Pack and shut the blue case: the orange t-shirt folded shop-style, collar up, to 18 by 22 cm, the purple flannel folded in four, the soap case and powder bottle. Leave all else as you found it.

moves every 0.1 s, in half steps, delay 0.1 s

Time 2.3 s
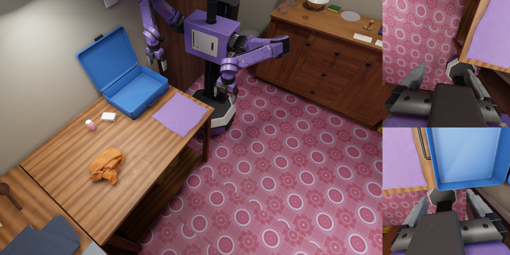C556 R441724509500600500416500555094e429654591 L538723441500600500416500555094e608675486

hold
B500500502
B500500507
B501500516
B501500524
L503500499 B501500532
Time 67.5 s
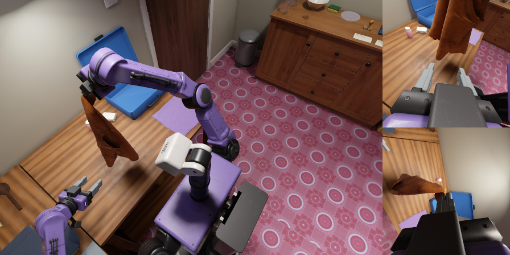C556 R407631371435571528443430544003e499650380 L392709323518552583598500479056e412706203

hold
hold
hold
hold
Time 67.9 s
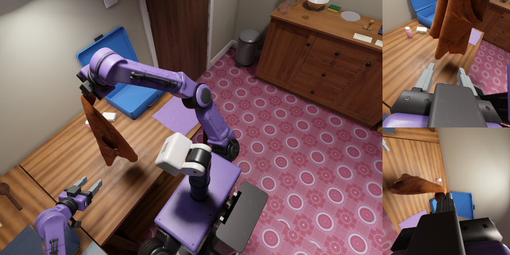C556 R407631371435571528443430544003e499650380 L392709323518552583598500479056e412706203

hold
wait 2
R504498508 L506504513502496501500
R507498517 L513508528502492501503
R513500530e506506525 L525516551504486501500
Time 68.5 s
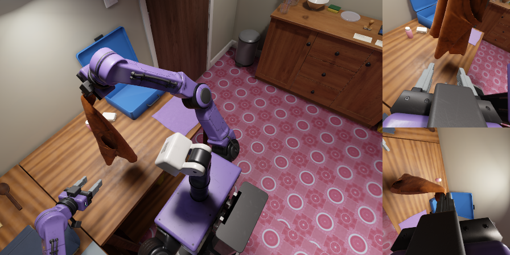C556 R407631371435571528443430544003e499650380 L393709323518552583598500479056e412706203

R518500540 L534520567504482501503
R520500547 L538522579504480501500
R521500550 L541524582506478502500e468478536
R521498550 L546522582506478502500e465470545
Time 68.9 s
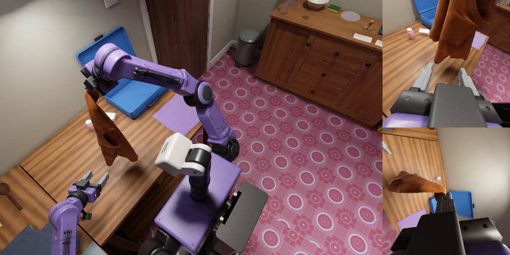C556 R409631376435571528443430544003e501651385 L397712332511551585599501487062e409703206

R521500548 L547522582506478500504
R523500550 L549520583506478500500
R523500550 L549520583506476500500
R523500550 L550518581508474503500
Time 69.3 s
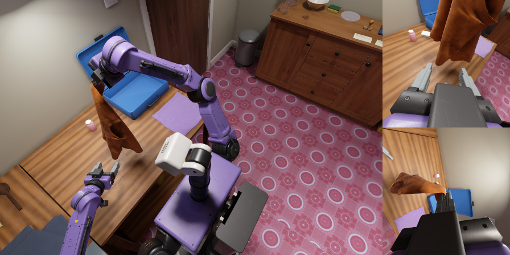C556 R413631384435570528443430543003e504651390 L403715345500549587600501499066e404698214

R523500550 L551518579508470503500e462448597
R523498550 L551516577510468501500
R521500550 L553514578512466502500
R521500550e512514525 L554510576512466502500
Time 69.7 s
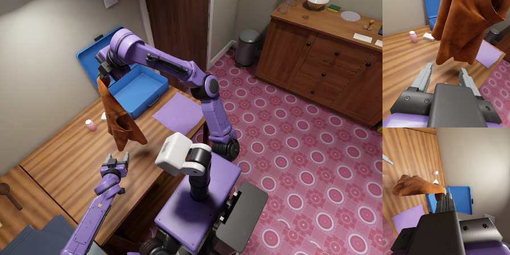C556 R416631391435570527443430544003e508653394 L411719357486547587599502514066e398689228

R523500550e512514525 L556510575512466502500
R523498550e512514525 L560508572512466502500
R523498548 L560508570512466502500
R520498541 L556506558510470501500
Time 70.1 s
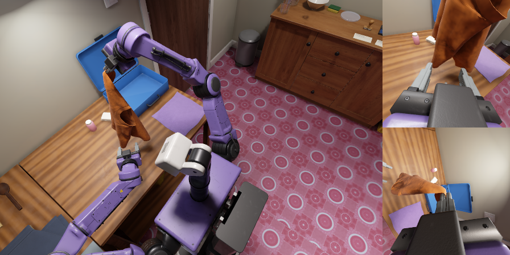C556 R419631399435571527443430544003e510655398 L419721369470542585595502532066e395683250

R516500533 L545506546508476501500
R510500520 L529502527
hold
L505500504
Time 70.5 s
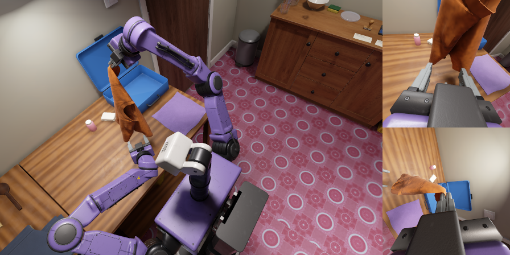C556 R422631405435571527443430544003e512656401 L427722377458539582589501545066e398678270

hold
hold
hold
L500500500
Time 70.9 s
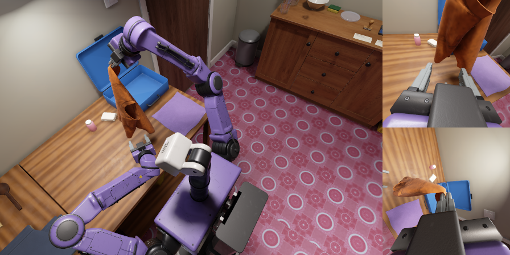C556 R422631405435571528443430544003e512656401 L428722378457538582589500546066e398678272

hold
hold
hold
hold
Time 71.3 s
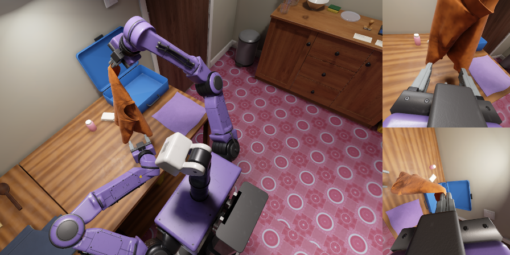C556 R422631405435571528443430544003e512656401 L428722378457538582589500546066e398678272

hold
hold
hold
hold
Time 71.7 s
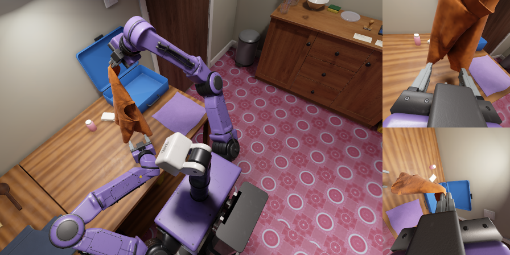C556 R422631406435571528443430544003e512656401 L428722378457538582589500546066e398678272

hold
hold
hold
hold
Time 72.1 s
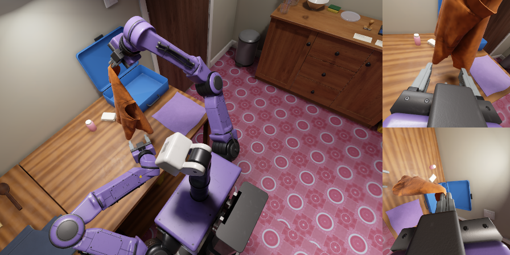C556 R422631406435571528443430544003e512656401 L428722378457538582589500546066e398678272

hold
hold
hold
hold
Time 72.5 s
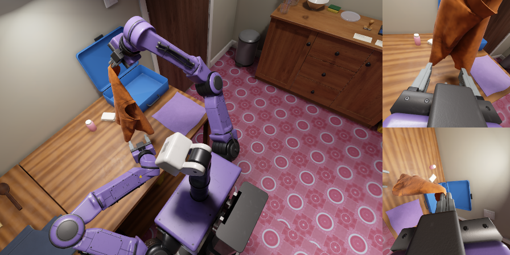C556 R422631405435571528443430544003e512656401 L428722378457538582589500546066e398678272

hold
hold
hold
hold
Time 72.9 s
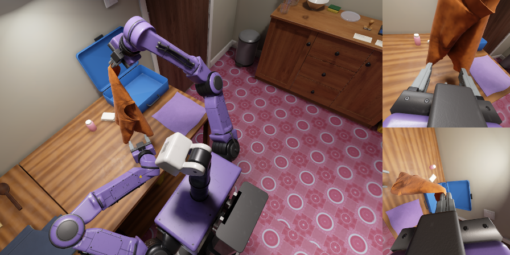C556 R422631405435571528443430544003e512656401 L428722378457538582589500546066e398678272

hold
hold
hold
hold
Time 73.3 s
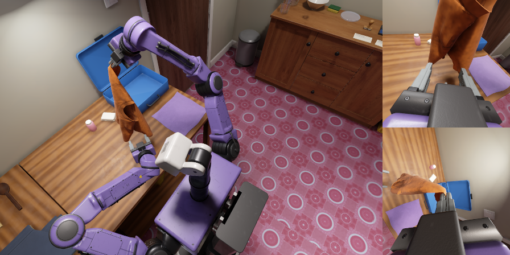C556 R422631405435571528443430544003e512656401 L428722378457538582589500546066e398678272

hold
hold
hold
hold
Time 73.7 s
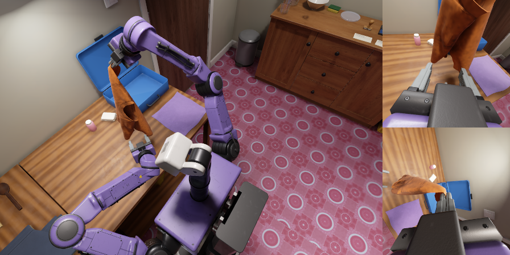C556 R422631406435571528443430544003e512656401 L428722378457538582589500546066e398678272

hold
L501508504501492503500
L500516511503484503495
L499526521506474506500
